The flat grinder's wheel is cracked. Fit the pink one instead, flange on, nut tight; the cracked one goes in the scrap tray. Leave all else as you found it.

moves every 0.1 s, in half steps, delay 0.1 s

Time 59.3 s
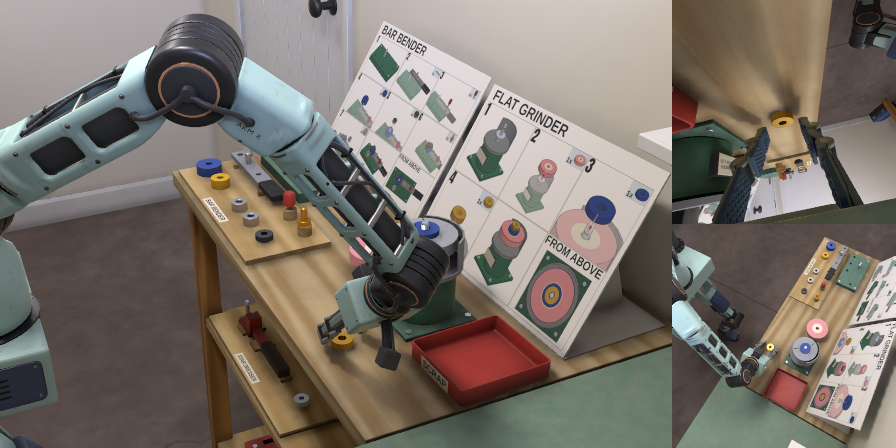C527 R500681532469573561411500455048e462566481

R501446504486472491503e480466546
R501450504486468491500
R499452504486468491504
R499452504487468489500
R499452504487468487500
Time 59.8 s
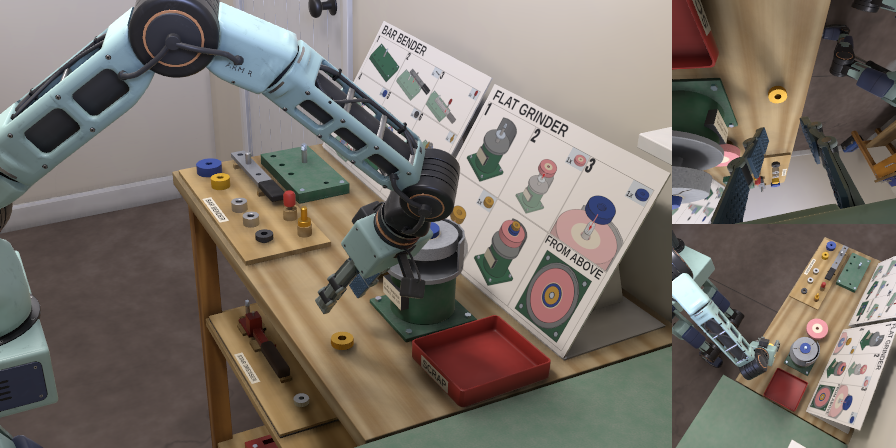C527 R500667533462583541428501431052e456558492

R499454504487466487500
R499454504489466488500
R501454504489468488503
R502458507490468486504
R506460508492468485500
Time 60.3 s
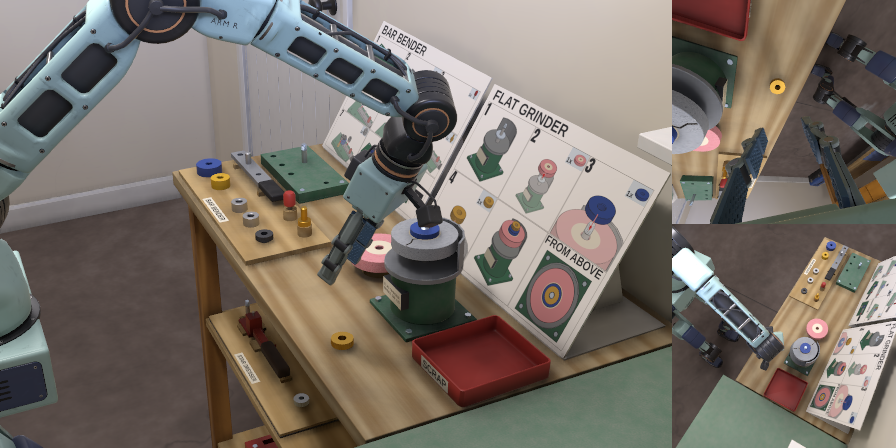C527 R501654534464591520452500412056e450551499

R511464512492468485500
R515468513494468485500
R520470517495468484503
R523476518495468484500
R530480523497468484500
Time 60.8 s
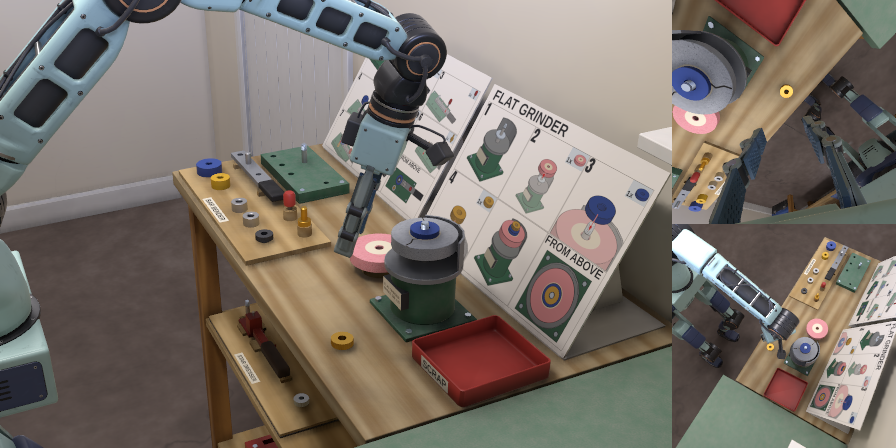C527 R505645538475597505481500402059e446548504

R537486527499468485500
R544494532499468485503
R551500536501468484500
R558502540501468484500
R560504541501466484500
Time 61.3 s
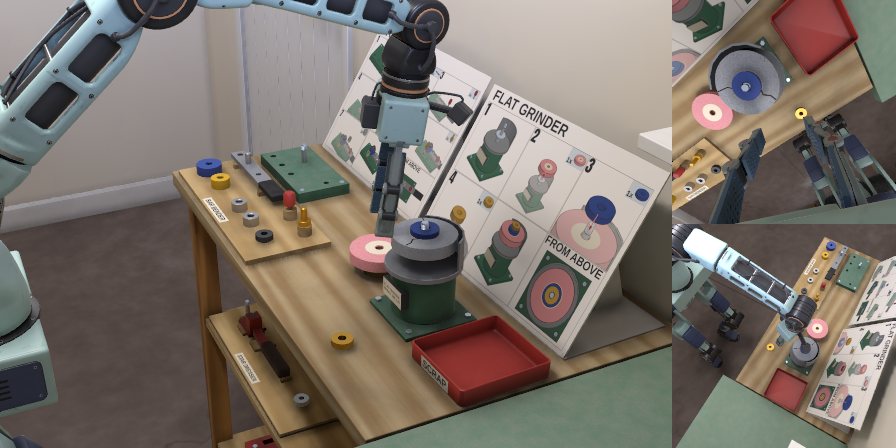C527 R518643547489599499513500401062e450554509

R558512540503468484504
R557522538505470485500
R545534530504476487500
R524544516503488492500
R508536503501496496500
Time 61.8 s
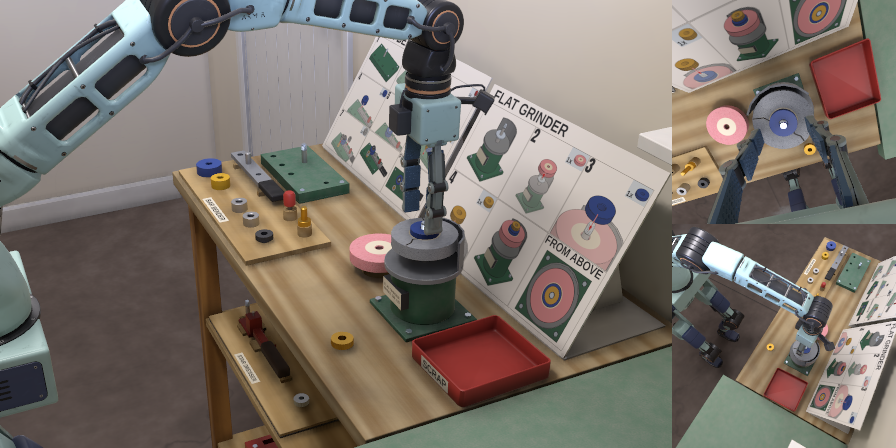C527 R530651556499600500536500407066e456562514

R501518498
hold
hold
hold
R500500500500500500466
hold
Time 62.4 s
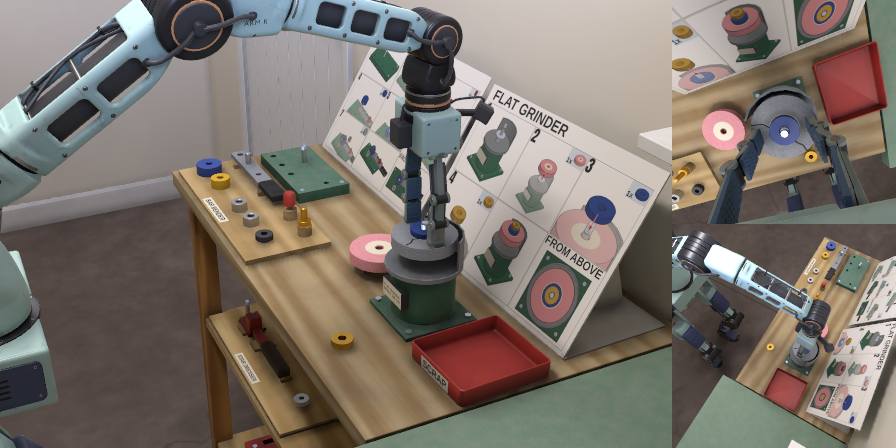C527 R530653556500600500536500407066e456562514

hold
hold
hold
hold
hold
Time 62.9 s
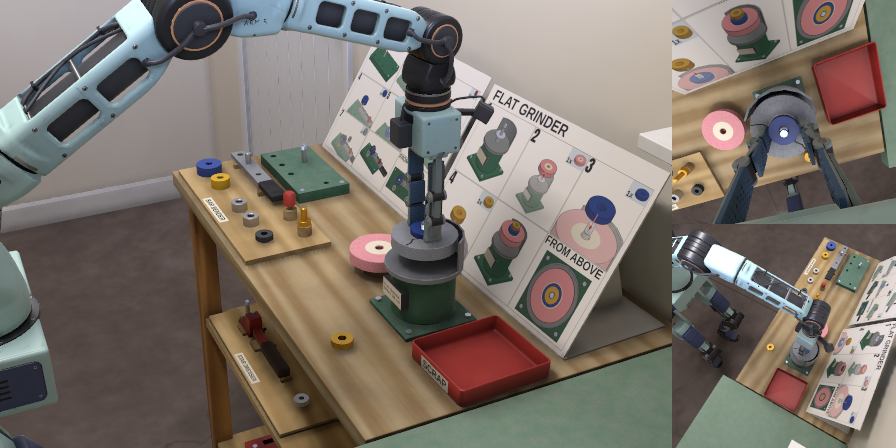C527 R531653555500600500536500407043e456562514

hold
R499492502
R500474500
R497458501
R489454501
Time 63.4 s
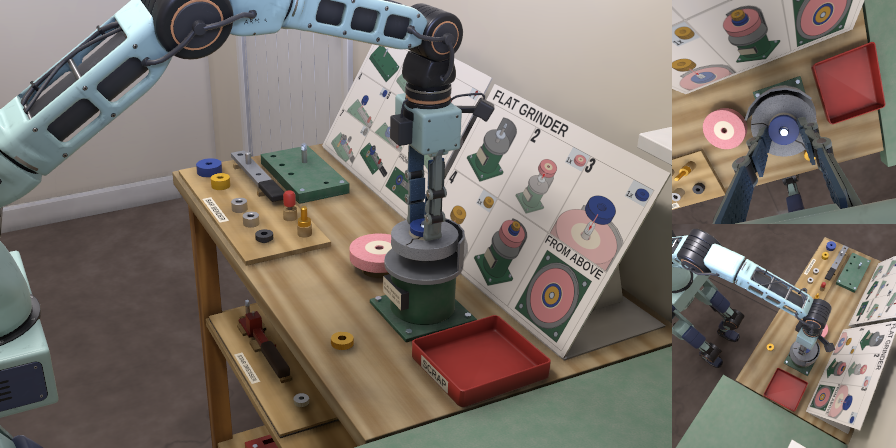C527 R530649556500600500536500407043e455561513

R466466499
R434484497e451442490
R410496499e436432489
R401500501
R399508498
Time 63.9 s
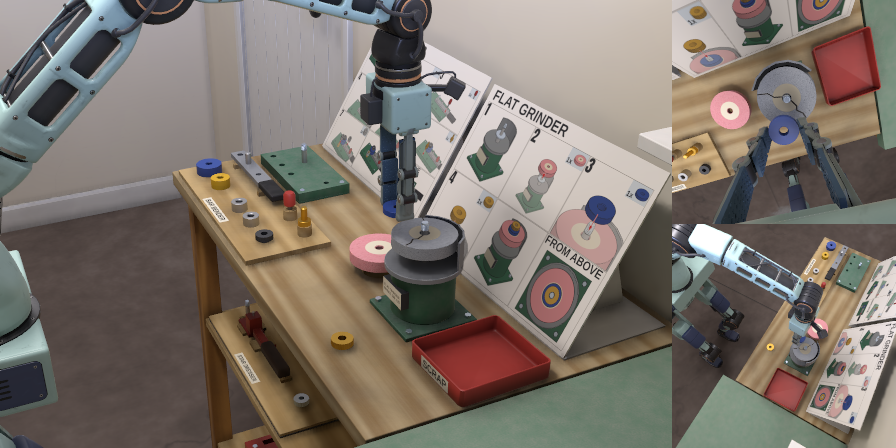C527 R515644556501600500536500407043e441546510

R399520498
R413540501
R435564499
R458586499
R481596500
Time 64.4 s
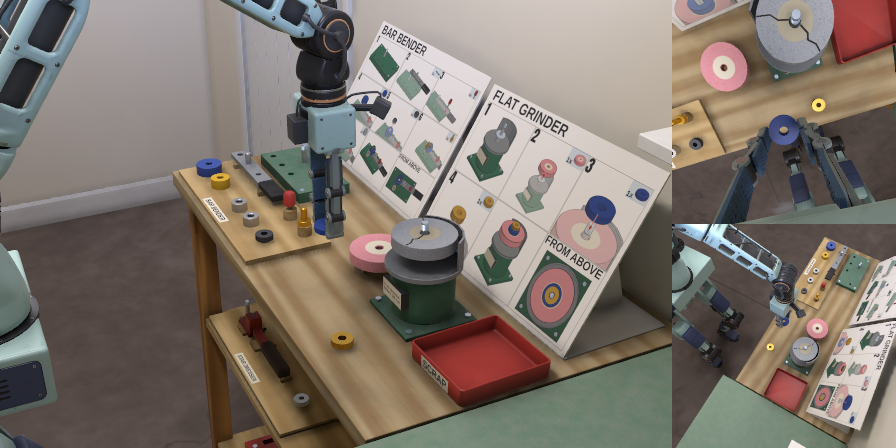C527 R492655555501600500536500407043e434540509

R494600500
R500598500
R500590500
R500576500
R500554500
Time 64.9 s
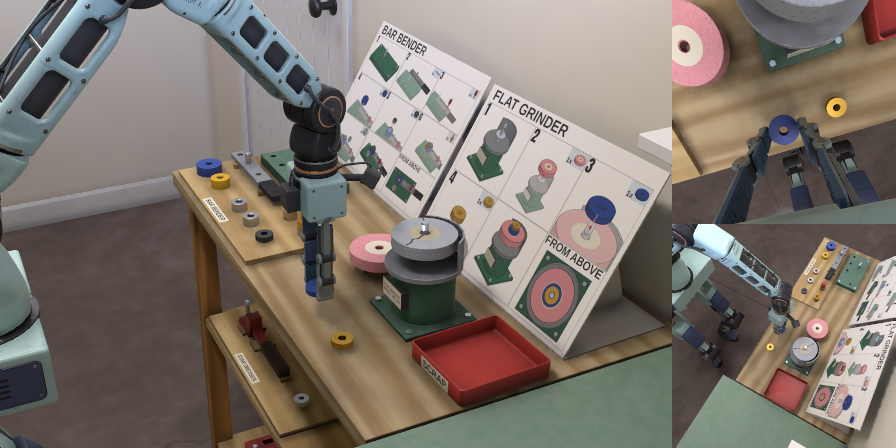C527 R491682555500600500536500407043e445550515

R500534500e510516514
R500520500
R498508499
hold
hold
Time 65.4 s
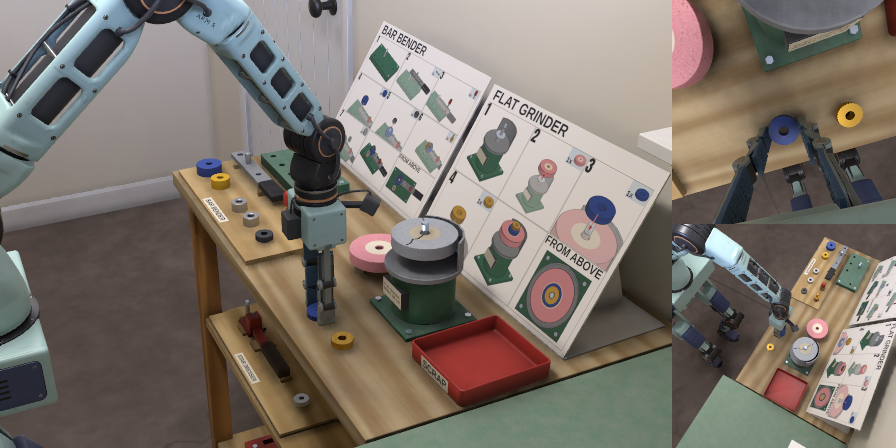C527 R491688555500600500536500407043e446553517

R500504500500500500515
hold
hold
hold
hold
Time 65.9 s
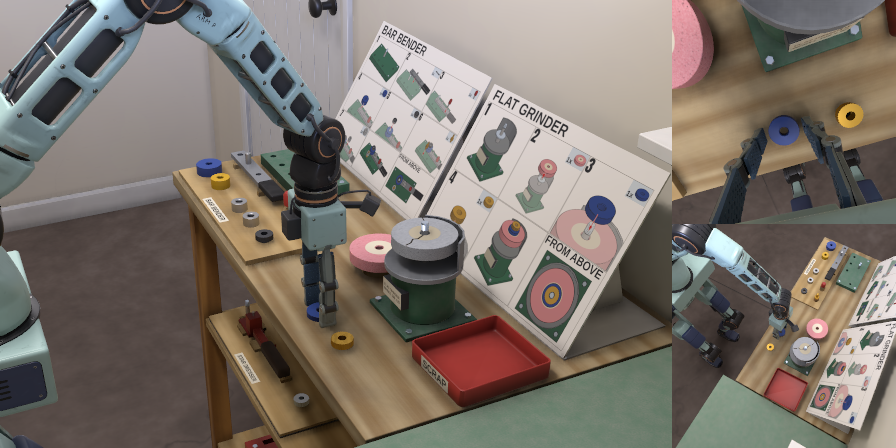C527 R491688555500600500536500407057e447553517

hold
R498488499
R498464499
R500434500500500500509
R500412500
R500404500500500500518
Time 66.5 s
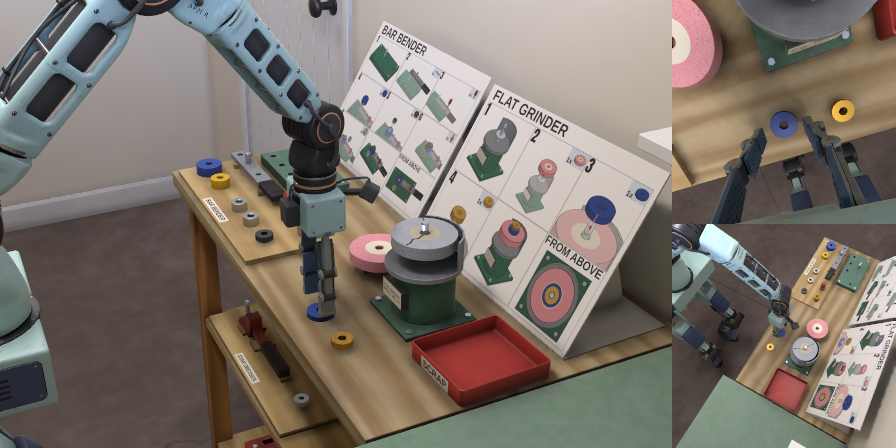C527 R491678555501600500536500407064e441546513

R502400501
R513402500499500502517
R527408501
R551426500499500502519
R576448500
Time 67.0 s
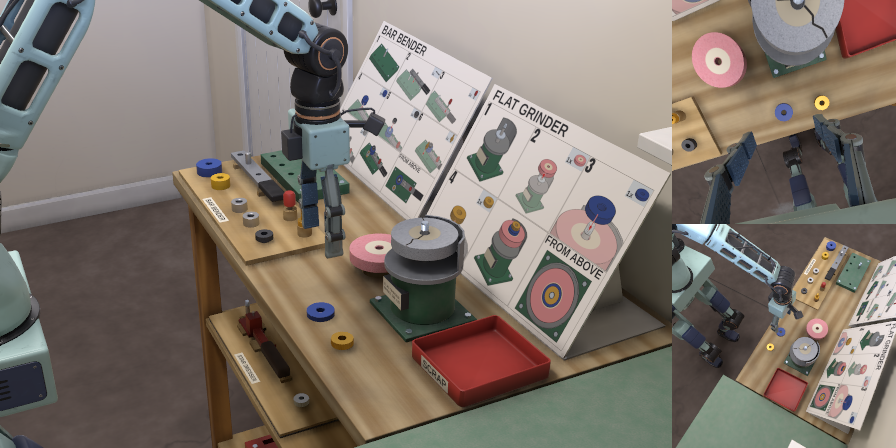C527 R495652555501600500536500407092e434540508

R594474502499500502515e550538515
R601494500
R601504502500500500512
R601510500
R583524498501502498506
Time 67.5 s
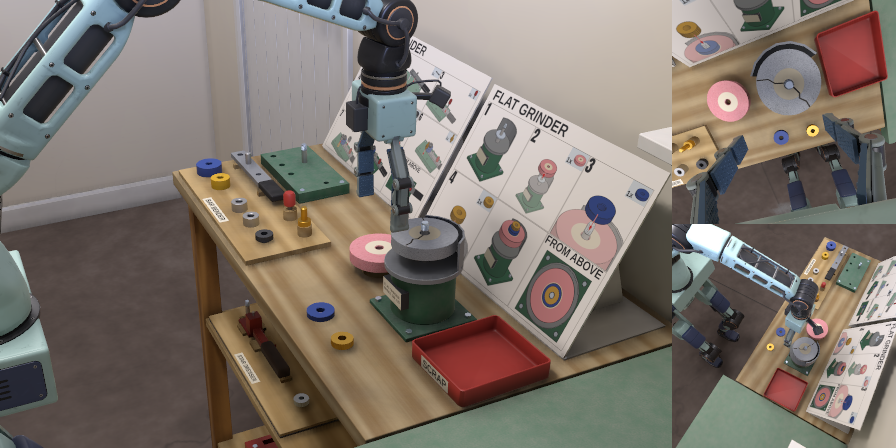C527 R520647556499600500536500407120e451555512

R553544499
R525552500
R510548501
R502534501
R500516500
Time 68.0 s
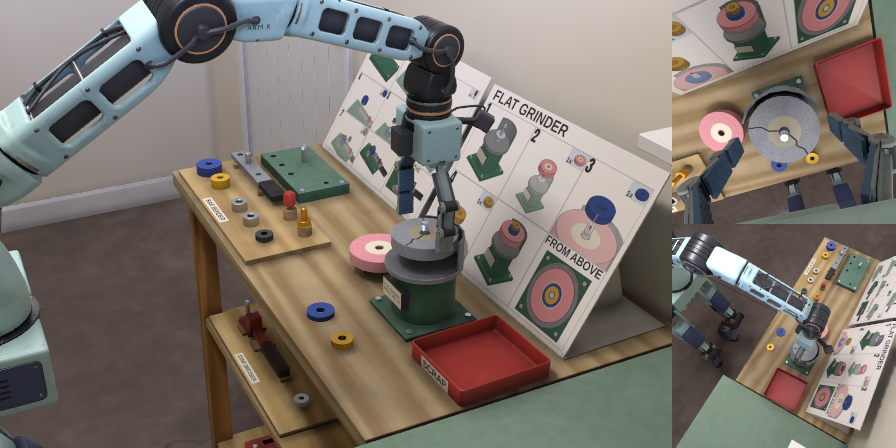C527 R531658556499600500536500407122e457564514

hold
hold
R498500499500500500466
hold
hold
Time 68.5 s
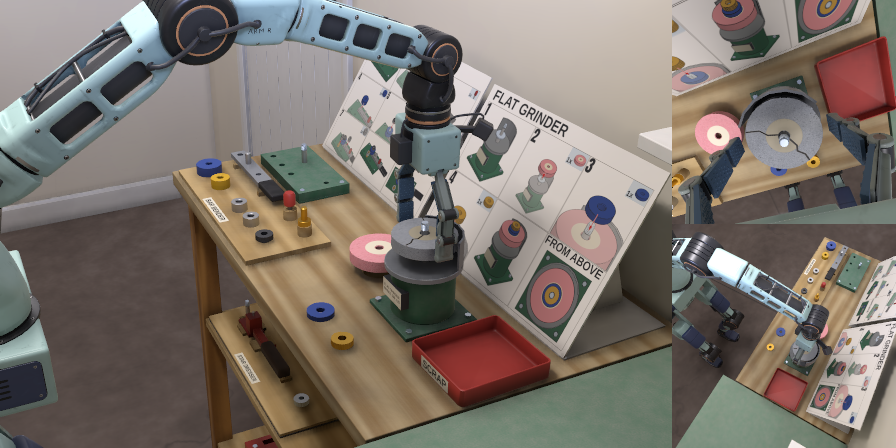C527 R530659556500600500536500407111e457564514

hold
hold
hold
R501496503
R501480503
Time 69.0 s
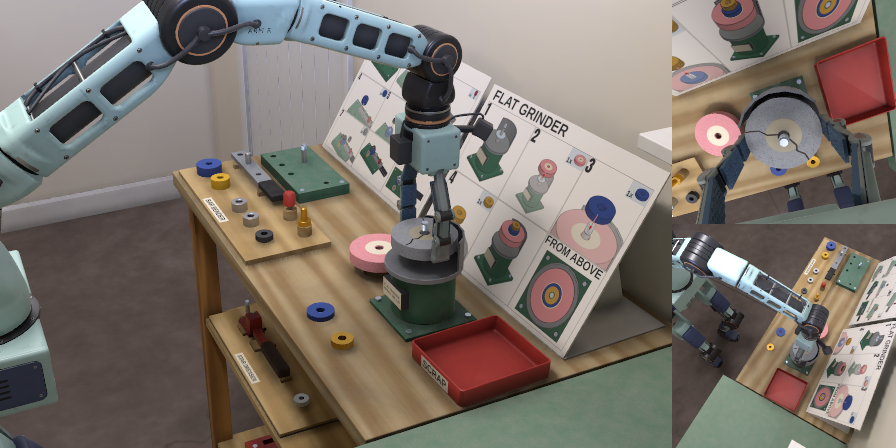C527 R530659556500600500536500407099e457564514

R500460500
R499446502
R501446498
R511454480501508498500
R520464458500518500500
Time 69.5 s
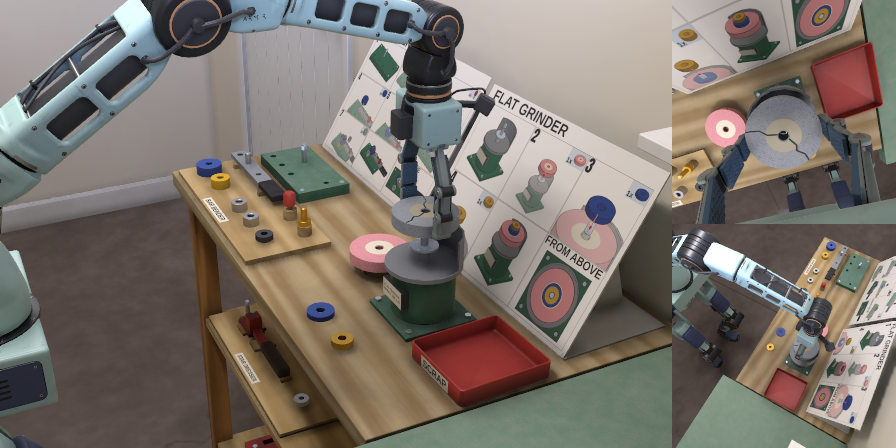C527 R531648554500600500534500406099e455560513

R531480439502528501500
R536496430502532501500
R539500422500534500500
R536500423498532499500
R535502425498534499500
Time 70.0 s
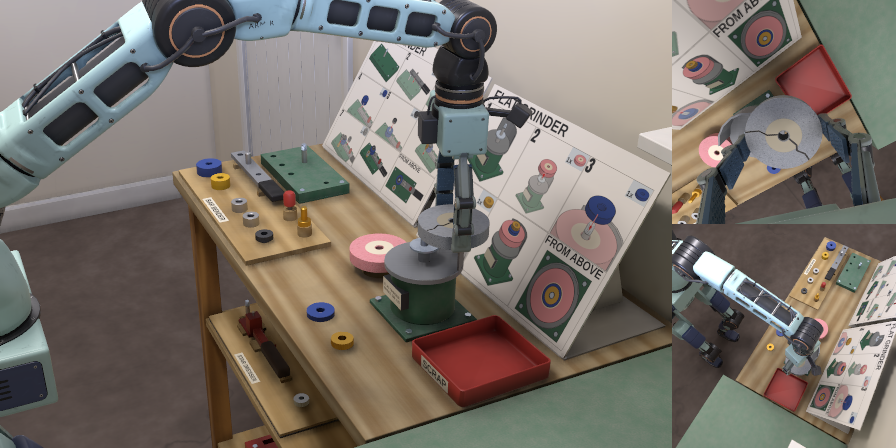C527 R541646535500600500505500400099e459563506

R534506429500534500500
R532526435500534500500
R528546446498532499500
R517570468498526499500
R506586487501522498500
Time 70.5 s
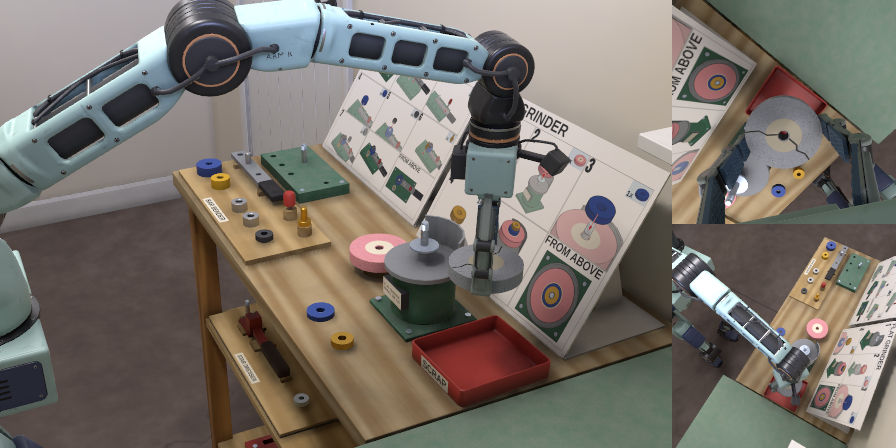C527 R549656520499600500475500403099e465570501

R501594498501520498500
R500588500500518500500e513528513
R497572501500514500500e513526513
R499548502499508497500
R498522499499504497500
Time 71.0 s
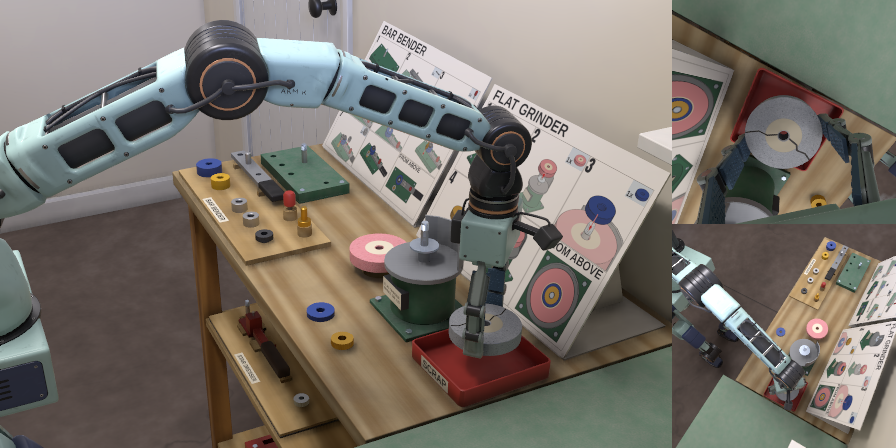C527 R549678519500600500461500408099e468577503

R500504500
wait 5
R500496500
hold
hold
hold
R497512501
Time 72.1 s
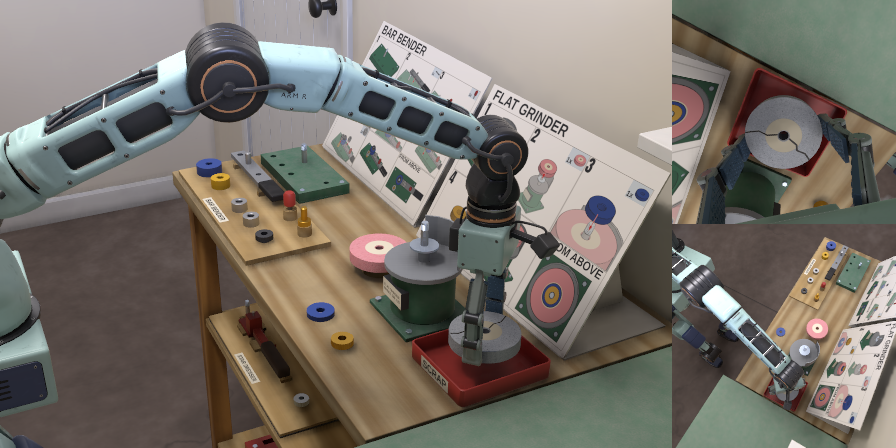C527 R549678519501600500460500408099e468577503

R495530503
R495538503
R497534503
R497526501
R498520499
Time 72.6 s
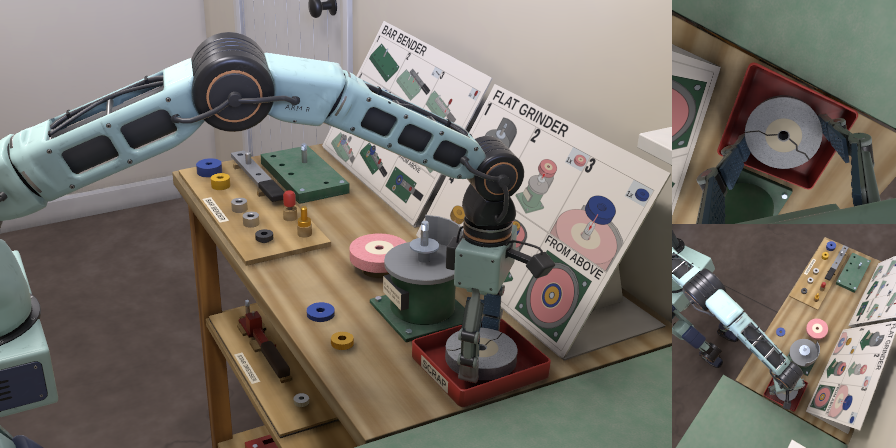C527 R548687520501600500460500408099e469581503

R498510499
hold
R500500500502500501500
hold
hold
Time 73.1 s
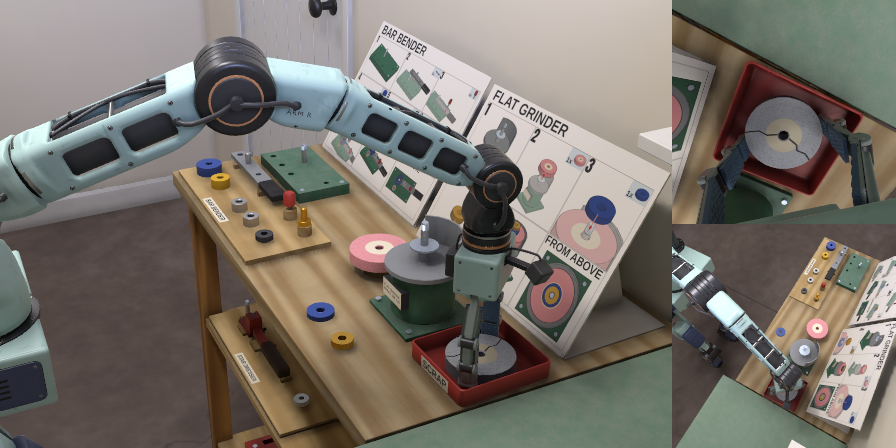C527 R548689520500600500460500408099e470582503

R500502500500500500513
hold
hold
hold
R500496500
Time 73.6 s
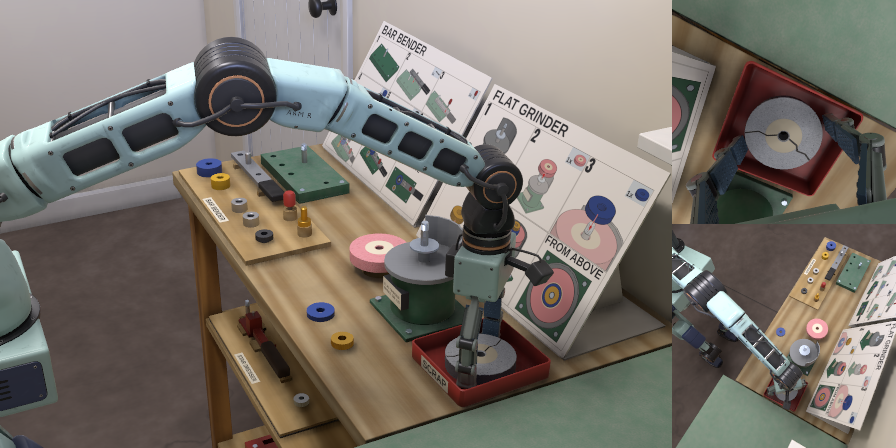C527 R548689520501600500460500408112e470582503

R500472500
R500444500
R500418500
R498404499
R500394500
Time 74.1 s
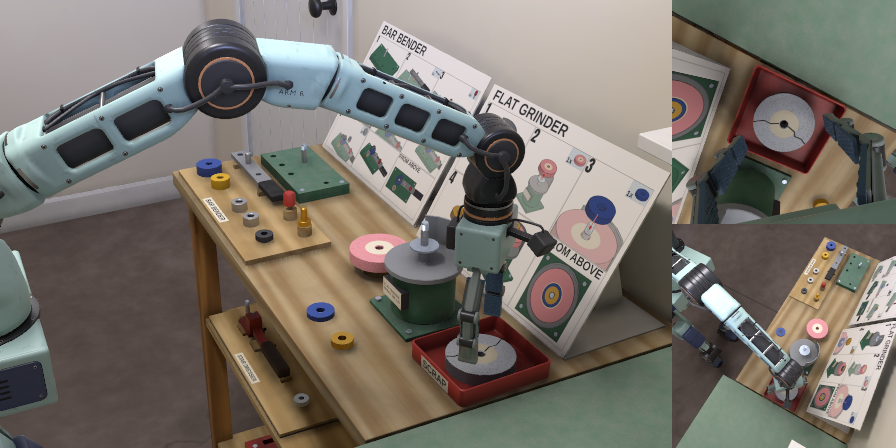C527 R548672520501600500460500408112e466574503

R499394504
R492404516
R484412537499500502503
R471440562499498502503
R461472584
